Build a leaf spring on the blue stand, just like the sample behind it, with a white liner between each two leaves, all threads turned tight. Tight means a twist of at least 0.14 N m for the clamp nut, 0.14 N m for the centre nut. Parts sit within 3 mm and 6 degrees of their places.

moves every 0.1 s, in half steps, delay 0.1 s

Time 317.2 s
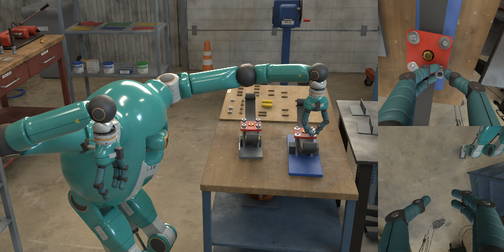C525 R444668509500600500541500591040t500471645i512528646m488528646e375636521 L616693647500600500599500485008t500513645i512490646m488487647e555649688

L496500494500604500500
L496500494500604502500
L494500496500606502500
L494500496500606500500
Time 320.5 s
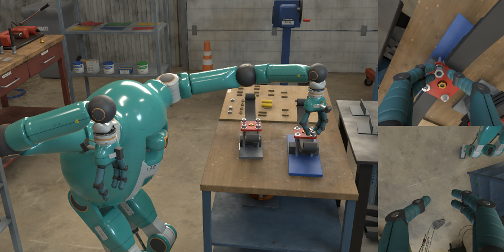C525 R443668509500600500541500591040t500471645i512528646m488528646e375636521 L615693646500600500413500452022t500520646i512481647m488481647e555650688

L502500498500382498500
L502500500500382500500
L502500500498382500500
L502500500498382498500
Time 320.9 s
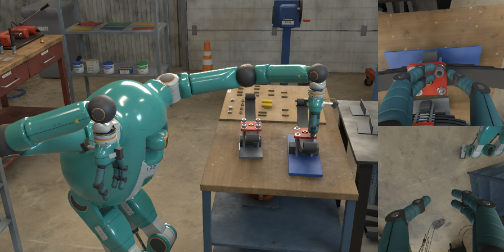C525 R443668509500600500541500591040t500471645i512528646m488528646e375636521 L615693646500600500483500402022t500520646i512481647m488481647e555650687

L502500502500382500500
L502500502500382500500
L502500500500384500500
L500500502500384500500
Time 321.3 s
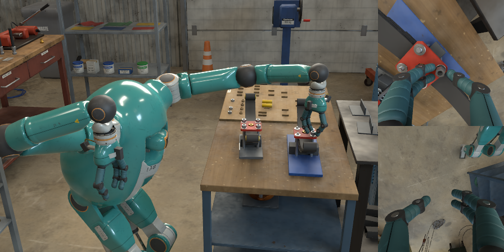C525 R443668509500600500541500591040t500471645i512528646m488528646e375636521 L616693646500600500566500424022t500520646i512481647m488481647e555650687

L500500502500382500500
L500500502500382498500
L500500502500382498500e500494506
L500500502500382500500
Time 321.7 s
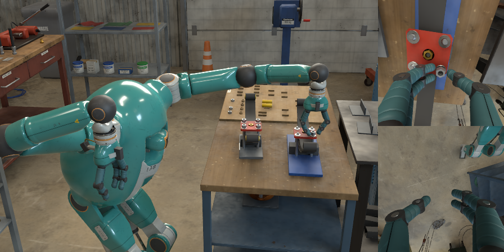C525 R443668509500600500541500591040t500471645i512528646m488528646e375636521 L616693646500600500600500503022t500520646i512481647m488481647e555650688

L500500502500382500500
L498498500500382500500
L498500502500382500500
L498500502498382500500
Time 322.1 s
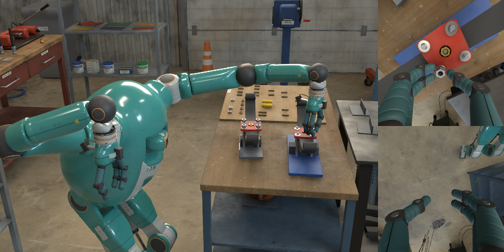C525 R443668509500600500541500591040t500471645i512528646m488528646e375636521 L616693646500600500561500579022t500520646i512481647m488481647e555649688

L498500502498384498500
L498500500500384498500
L498502498500390500500
L498502498500430500500
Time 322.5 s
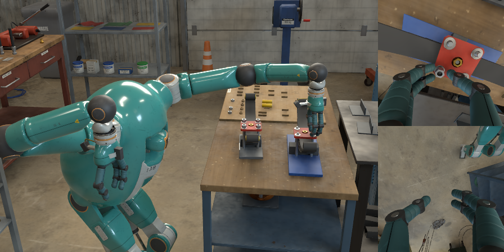C525 R443668509500600500541500591040t500471645i512528646m488528646e375636521 L615693647501600500478500597022t500520646i512481647m488481647e555649689

hold
hold
hold
L500500500500512500500t500496500i500504500m500505500
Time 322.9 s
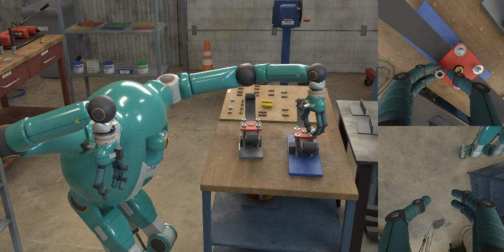C525 R443668509500600500541500591040t500471645i512528646m488528646e375636521 L615693647501600500449500586022t500520646i512481647m488481647e555649689

L500500500500524500500t500495500i500505500m500506500
L500500500500518500500t500495500i500505500m500506500
Lt500495500i500505500m500506499
Lt500495500i500505500m500501499
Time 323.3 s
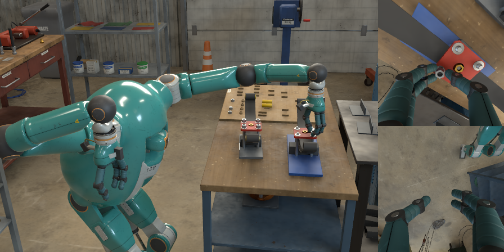C525 R443668509500600500541500591040t500471645i512528646m488528646e375636521 L615693646501600500459500591013t500516646i512485647m488485647e555649689

Lt500500499i500505500
L500500500t500501500i500506500
L500500500500508502500i500506500
L500500500500546502500i500506499
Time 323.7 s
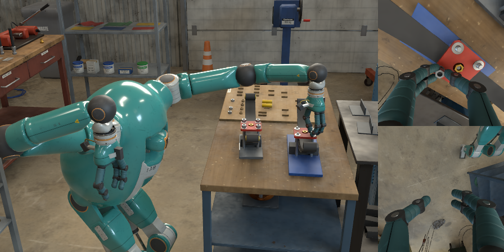C525 R443668509500600500541500591040t500471645i512528646m488528646e375636521 L615693647501600500459500591011t500515646i512490647m488485647e555649689

L502500502500584500500t500494497i500504497m500505498
L502500502500602500500t500488495i500507496m500509497
L504500502500606500500t500484493i500510495m500512496
L504498500500608500500i500511495
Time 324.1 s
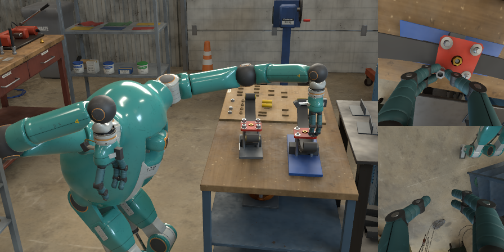C525 R443668509500600500541500591040t500471645i512528646m488528646e375636521 L615693647500600500511500599008t500514645i512492647m488486646e555650689

L502498498500608500500
L502498496500608500500m500512495
L502498496500608500500
L502498496500608500500
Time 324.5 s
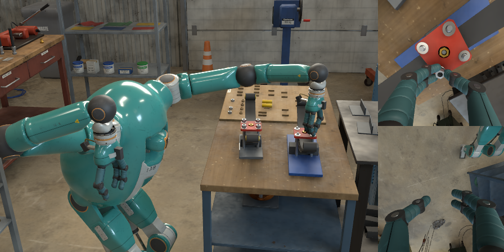C525 R443668509500600500541500591040t500471645i512528646m488528646e375636521 L616693647500600500579500561007t500513645i512492647m488486647e555650688

L500498494500608500500
L500498494500608500500
L498498494500608500500
L498498494500608500500
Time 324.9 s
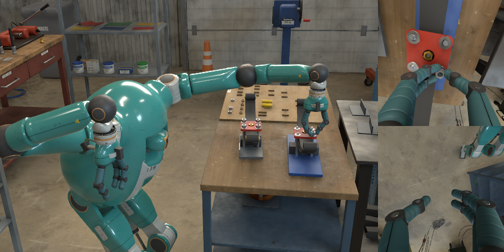C525 R443668509500600500541500591040t500471645i512528646m488528646e375636521 L616693647500600500599500484007t500513645i512492646m488487646e555650687

L496498494500608500500
L496498494500608500500
L496498496500608500500
L494498496500608500500
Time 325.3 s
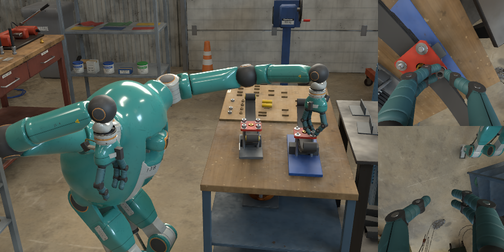C525 R444668509500600500541500591040t500471645i512528646m488528646e375636521 L616693646500600500557500418007t500513645i512492646m488487646e555650687

L494498496500608502500
L494498498500608502500
L494498498500608500500
L494498500500608500500
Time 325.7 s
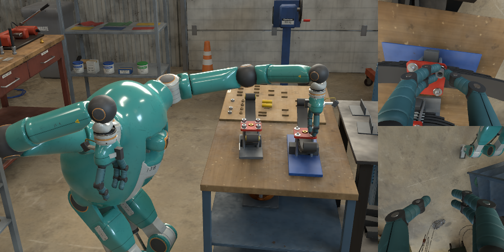C525 R444668509500600500541500591040t500471645i512528646m488528646e375636521 L616693646500600500480500402007t500513645i512492647m488487646e555650688

L494498500500608502500
L494498502500608502500
L494498502500608500500
L496498502502608500500
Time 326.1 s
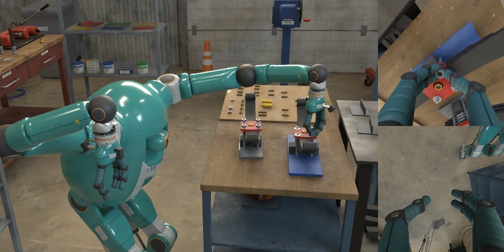C525 R444668509500600500541500591040t500471645i512528646m488528646e375636521 L615693646500600500415500447007t500513645i512492647m488486646e555650688

L496498504502608502500
L498498504500608502500
L498498504500600502500
L498498504500562500500
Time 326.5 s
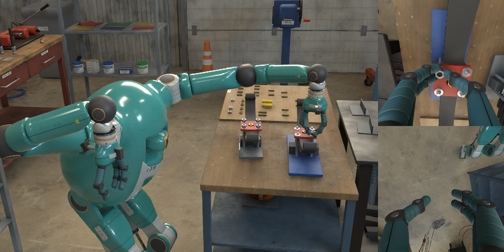C525 R443668509500600500541500591040t500471645i512528646m488528646e375636521 L615694646500600500403500526007t500513645i512492647m488486646e555650689

L500498502500522500500
hold
hold
L498498502500498500500t500490496i500508497m500509497
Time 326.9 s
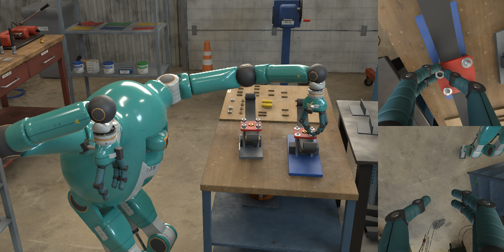C525 R443668509500600500541500591040t500471645i512528646m488528646e375636521 L615693646500600500414500551007t500513645i512492647m488486646e555650689

L498498502500496500500t500497499i500503499m500503499
Lt500501500i500499500m500499500
Lt500502500i500498500m500498500
Lt500503500i500497500m500497500
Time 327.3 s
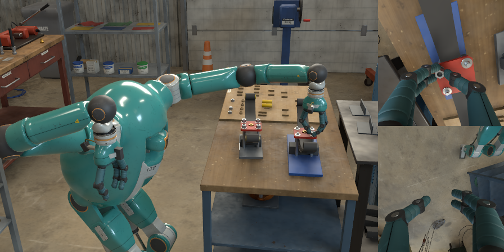C525 R443668509500600500541500591040t500471645i512528646m488528646e375636521 L615693646500600499413501550009t500514645i512491647m488485647e555650689

L500500500500492500500t500504500i500496500m500497500
L500500500500452500500t500504500i500491499m500496499
L500500498500410500500t500503500i500491499m500498500
L500500498500392500500t500502500i500492499m500501500
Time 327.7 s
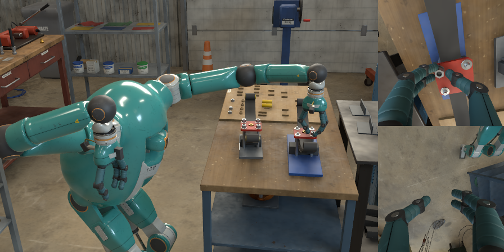C525 R443668509500600500541500591040t500471645i512528646m488528646e375636521 L615693646500600500407500536017t500518645i512486647m488481647e555650689

L500500498500390500500i500497500m500501500
L500500498500388500500i500501500
L502500496500388498500
L502500498500388498500
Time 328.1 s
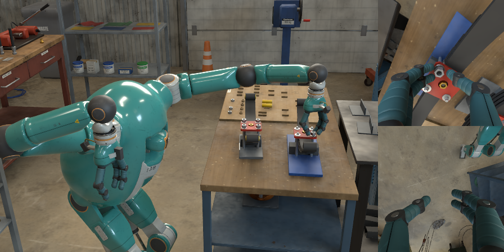C525 R443668509500600500541500591040t500471645i512528646m488528646e375636521 L615693646500600500410500456022t500519645i512479646m488481647e555650689

L502500498500388500500
L502500500500388500500
L502500500500386500500
L502500500500386498500
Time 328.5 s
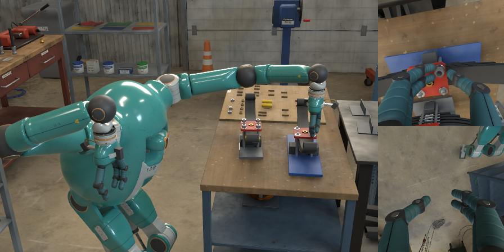C525 R443668509500600500541500591040t500471645i512528646m488528646e375636521 L615693645500600500473500404021t500519645i512481646m488481646e555650688

L502500500500388498500
L502500502500388500500
L502500502500388500500e496490500
L502500500500388500500
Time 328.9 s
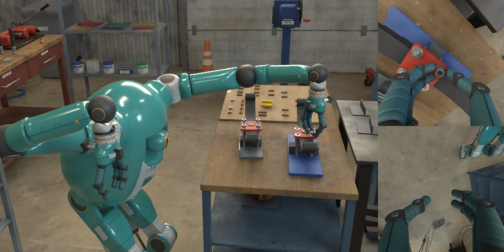C525 R443668509500600500541500591040t500471645i512528646m488528646e375636521 L616693646500600500555500416021t500519645i512481646m488481646e555650687

L500500502500388498500
L500502502500388498500
L502500504500388500500
L500498502498386500500
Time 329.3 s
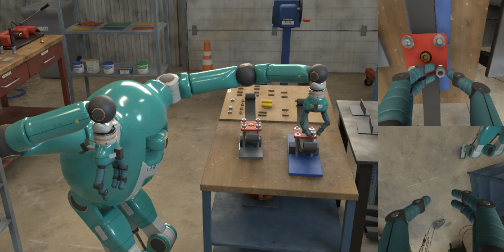C525 R443668509500600500541500591040t500471645i512528646m488528646e375636521 L616693646500600500599500485021t500519645i512481646m488481646e555649688

L498498500500386498500
L498500502500388500500
L498500502500388500500
L500500502500388500500
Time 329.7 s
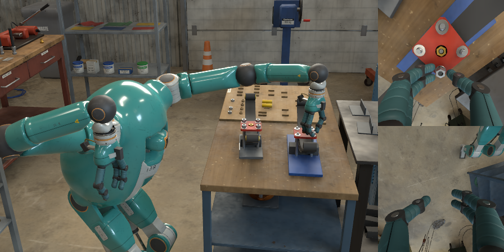C525 R443668509500600500541500591040t500471645i512528646m488528646e375636521 L616693646500600500576500565021t500519645i512481646m488481646e555649688

L498500502500388498500
L498500500500388498500
L498500500498396500500
L498500498498434500500
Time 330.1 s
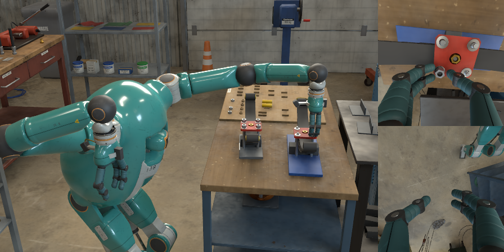C525 R443668509500600500541500591040t500471645i512528646m488528646e375636521 L615693647501600500503500600021t500519645i512481646m488481646e555649689

L500500500500476500500
hold
hold
L500500500500512500500t500496500i500503500m500504500
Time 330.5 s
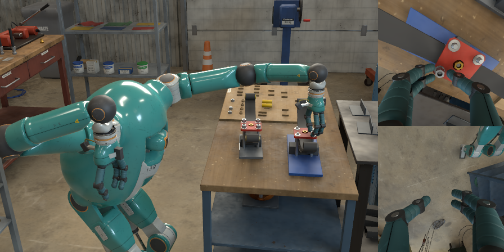C525 R443668509500600500541500591040t500471645i512528646m488528646e375636521 L615693647500600500473500596021t500519645i512481646m488481646e555649689

L500500500500522500500t500495500i500504500m500505500
L500500500500518500500
Lt500495500i500504500m500505500
Lt500495500i500504500m500501500
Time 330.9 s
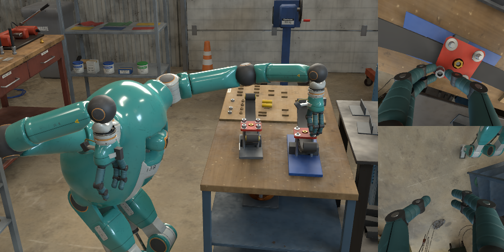C525 R443668509500600500541500591040t500471645i512528646m488528646e375636521 L615693647500600500484500599014t500515645i512484646m488485647e555649689

Lt500501500i500504501
Lt500501500i500504501m500499500
L500502498500508500500i500505500
L500502500500546500500i500506500
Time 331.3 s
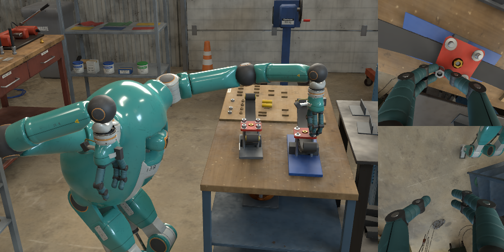C525 R443668509500600500541500591040t500471645i512528646m488528646e375636521 L615693647500600500484500599012t500515646i512488647m488485647e555649689

L502500500500586500500i500507500
L504500500500606500500t500495498i500503498m500504498
L504500500500610500500t500489496i500507496m500508497
L502500500502610500500t500484493i500510494m500512496
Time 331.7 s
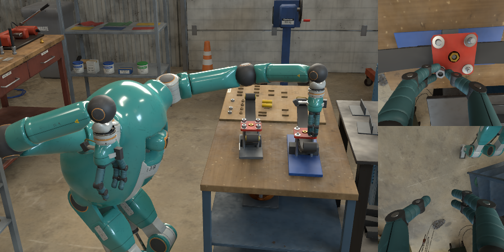C525 R443668509500600500541500591040t500471645i512528646m488528646e375636521 L615693647500600500537500593010t500515646i512491648m488485647e555649689

L502500498502612500500t500485493i500512494
L502500496500612502500m500512496
L500498496500610502500
L500498496500610500500
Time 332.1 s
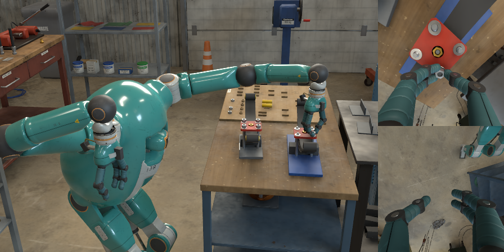C525 R443668509500600500541500591040t500471645i512528646m488528646e375636521 L616694647500600500594500535007t500513645i512491646m488487646e555649688

L500498494500612500500
L498498494500612500500
L498498494500610500500
L496500496500610500500
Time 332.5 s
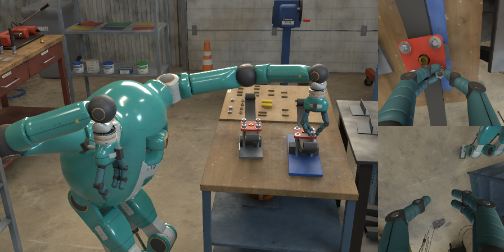C525 R443668509500600500541500591040t500471645i512528646m488528646e375636521 L616694646500600500589500454007t500513645i512492646m488487646e555649687

L496498496500610502500
L494498496500610502500
L494498496500612500500
L494498498500612500500
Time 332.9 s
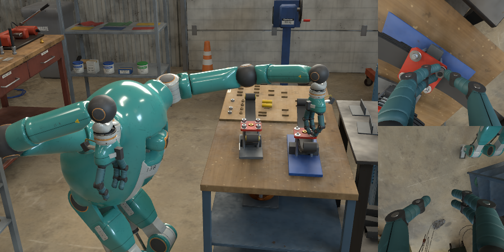C525 R444668509500600500541500591040t500471645i512528646m488528646e375636521 L616694646500600500527500404007t500513645i512491646m488487646e555649687

L494498498500610502500
L494498500500610502500
L494498500500612502500
L494500502500612502500
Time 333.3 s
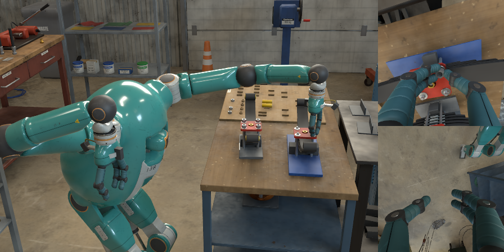C525 R444668509500600500541500591040t500471645i512528646m488528646e375636521 L615694646500600500447500415007t500513645i512491646m488487646e555650688

L494500502500610500500
L496498502500610500500
L496498504500610502500
L498498504500612502500
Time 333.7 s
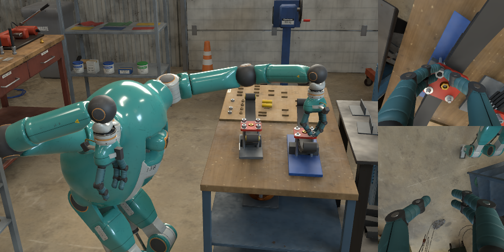C525 R443668509500600500541500591040t500471645i512528646m488528646e375636521 L615694646501600500402501483007t500513645i512491646m488487646e555650689

L498500502502604502500
L498500502502564500500
L498498502500522500500t500489495i500510496m500510496
Lt500487494m500512495
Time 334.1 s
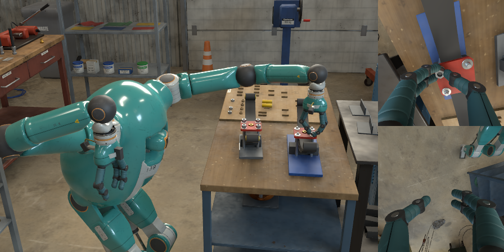C525 R443668509500600500541500591040t500471645i512528646m488528646e375636521 L615694646501600500413500549007t500513645i512491646m488487647e555650689

Lt500486494i500511495
Lt500490496i500509497m500509497
Lt500497499i500503499m500503499
L500498502500496500500t500501500i500499500m500499500
Lt500502500i500498500m500498500
L500500500t500503500i500497500m500497500
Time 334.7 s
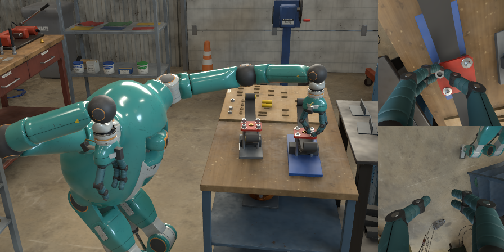C525 R443668509500600500541500591040t500471645i512528646m488528646e375636521 L615694646501600500413501550009t500514645i512490647m488485647e555650689

Lt500504500i500496500m500496500
L500500500500492500500t500504500i500492499m500496499
L498500500500454500500i500492499m500499500
L498500498500412500500t500502500i500495500
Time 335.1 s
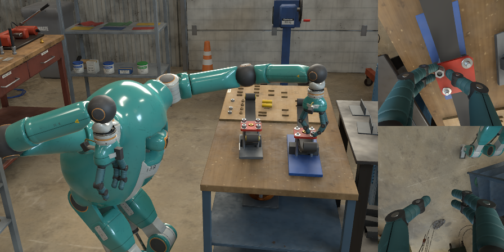C525 R443668509500600500541500591040t500471645i512528646m488528646e375636521 L615694646501600500412501547018t500518645i512486647m488481647e555650689

L500500498500392500500
L500500498500388500500
L500500498500390500500i500501500
L502500498500390498500
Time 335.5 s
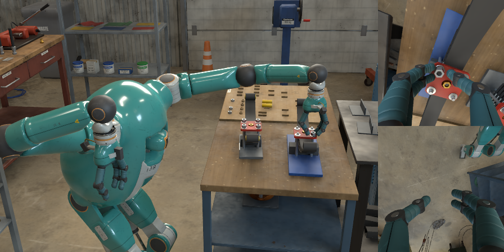C525 R443668509500600500541500591040t500471645i512528646m488528646e375636521 L615694646500600500403500476022t500520645i512480647m488481647e555650689

L502500498500388498500
L502500498500388500500
L502500500498388500500
L502500500500390498500
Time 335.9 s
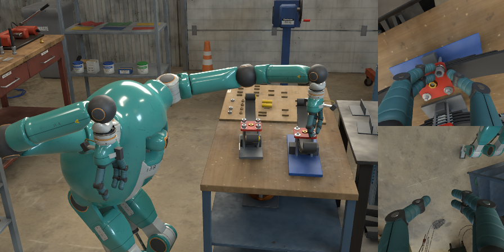C525 R443668509500600500541500591040t500471645i512528646m488528646e375636521 L615694646500600500453500412022t500520645i512481647m488481647e555650688

L502500500500390498500
L502500500500388500500
L502500502500388500500
L502500502500390500500
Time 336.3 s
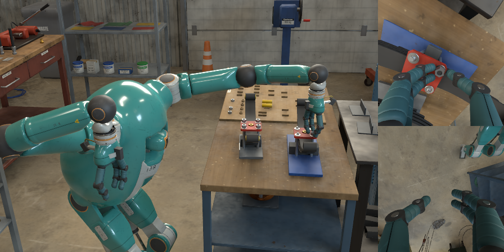C525 R443668509500600500541500591040t500471645i512528646m488528646e375636521 L615694646500600500534500406022t500520645i512481647m488481647e555650687

L502500502500388498500
L500500502500388498500
L500500502500388500500
L500500502498388500500
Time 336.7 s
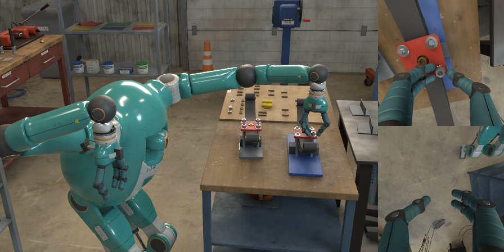C525 R443668509500600500541500591040t500471645i512528646m488528646e375636521 L616694646501600500593499462022t500520645i512481647m488481647e555650688

L500500500500388500500
L500500502500390500500
L500500502500390500500e498490502
L498500502500388500500
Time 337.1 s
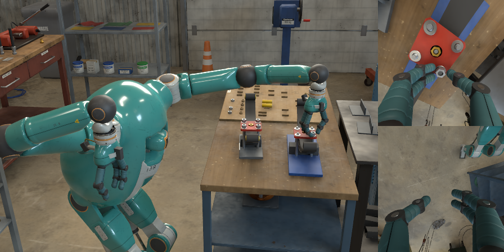C525 R443668509500600500541500591040t500471645i512528646m488528646e375636521 L616694646500600500590500544022t500520645i512481647m488481647e555650687

L498498502500388498500
L498500502500390498500
L498500500500390500500
L498502500500396500500
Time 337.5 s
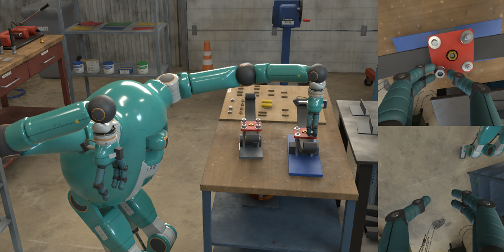C525 R443668509500600500541500591040t500471645i512528646m488528646e375636521 L615693647501600500528500596022t500520645i512481647m488481647e555649689

L498500500500434500500
L500500500
hold
hold
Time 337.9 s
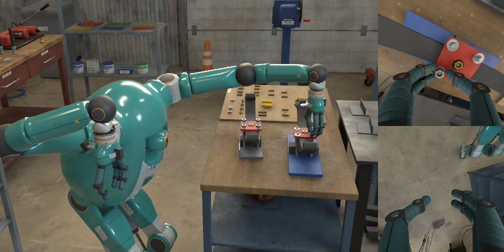C525 R443668509500600500541500591040t500471645i512528646m488528646e375636521 L615694647500600500478500598022t500520645i512481647m488481647e555649689

hold
L500500500500502500500t500495500i500505500m500506500
L500500500500504500500
Lt500495500i500505500m500506500
Lt500495500i500505500m500501499
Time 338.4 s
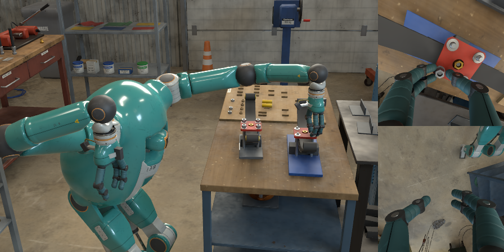C525 R443668509500600500541500591040t500471645i512528646m488528646e375636521 L615694647500600500480500598015t500516645i512484647m488485647e555649689

Lt500498500i500505500
Lt500501500i500505500
Li500506500m500501500
L502500500500508500500i500506500m500501500
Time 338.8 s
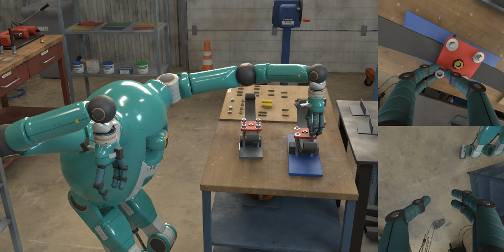C525 R443668509500600500541500591040t500471645i512528646m488528646e375636521 L615694647500600500480500598011t500515646i512489647m488485647e555649689

L502500500500544500500t500498499i500502499
L502500502500582500500t500491497i500506497m500506498
L502500502500598500500t500485494i500511494m500510496
L502500500500602500500t500488495i500510495m500508497
